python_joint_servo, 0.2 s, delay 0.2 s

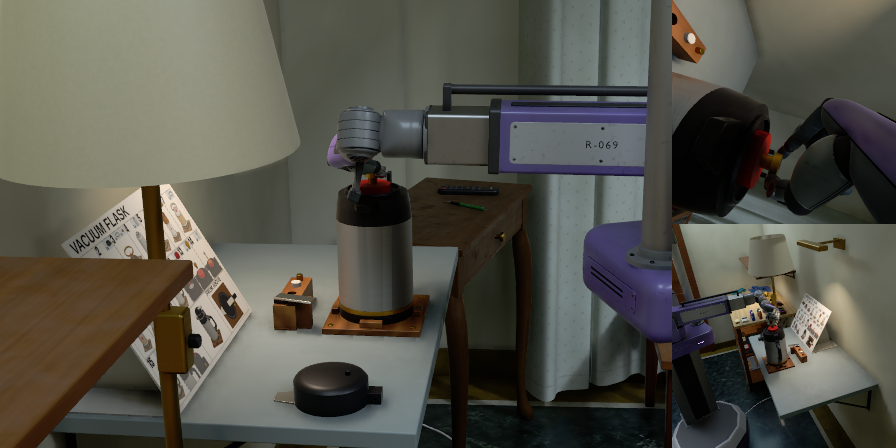R joints -71 92 72 -67 -80 15, 427 470 271, 57 -65 -49, 76 65 3, 5, tips 15 29 122, 15 66 123, 7 34 76, -8 30 69, -17 31 61. Torso joints 706. Base. Camera -1286 804 694, 95 -15 -28, -17 -99 -4
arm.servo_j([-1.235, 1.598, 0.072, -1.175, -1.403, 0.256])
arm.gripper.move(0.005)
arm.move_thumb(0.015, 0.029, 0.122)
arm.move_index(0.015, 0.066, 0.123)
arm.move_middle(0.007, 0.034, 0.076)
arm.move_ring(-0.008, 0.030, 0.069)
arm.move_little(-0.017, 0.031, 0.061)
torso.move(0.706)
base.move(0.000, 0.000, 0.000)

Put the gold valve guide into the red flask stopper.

arm.servo_j([-1.234, 1.589, 0.073, -1.176, -1.399, 0.263])
arm.gripper.move(0.000)
arm.move_thumb(0.015, 0.036, 0.120)
arm.move_index(0.016, 0.060, 0.122)
arm.move_ring(-0.008, 0.029, 0.067)
arm.move_little(-0.016, 0.031, 0.061)
